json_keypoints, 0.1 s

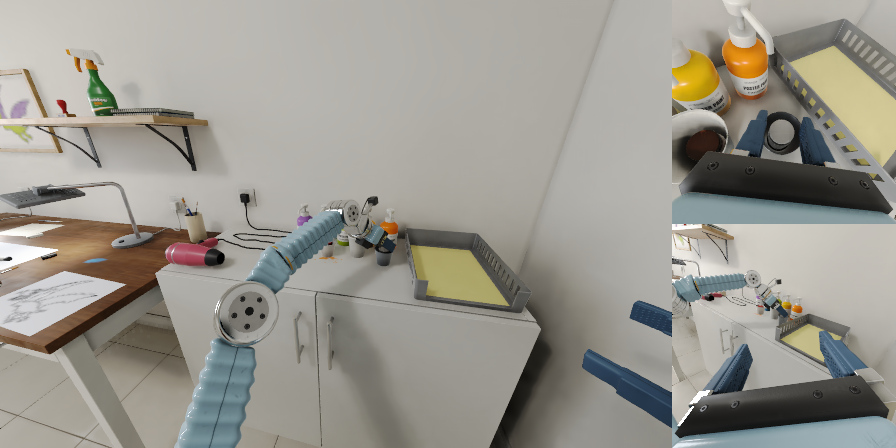R 326 -273 174, 82 57 -7, 56 -76 34, 94. L 735 1 71, 58 -52 -62, -66 -75 0, 46. Camera 63 19 397, 91 19 -37, 21 -98 0
{"right": {"points": [227.7, -341.8, 182.3, 293.8, -229.9, 154.7, 357.6, -316.2, 193.2]}, "left": {"points": [665.6, 63.4, 146.0, 713.6, -23.7, 71.1, 757.3, 25.6, 70.9]}}

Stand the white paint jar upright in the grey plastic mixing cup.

{"right": {"points": [227.9, -341.8, 182.2, 294.0, -229.9, 154.6, 357.8, -316.2, 193.2]}, "left": {"points": [665.2, 63.4, 150.9, 713.5, -23.5, 76.2, 757.2, 25.7, 76.2]}}
